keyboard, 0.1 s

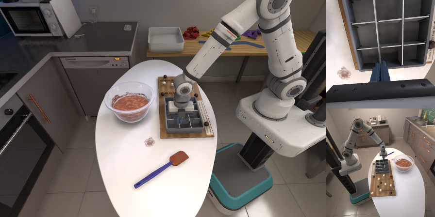R 85 608 547, 1 100 1, 100 -1 3, 1. Base. Camera 688, 0 69 73, 100 -1 0

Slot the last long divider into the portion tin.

> f2 x1
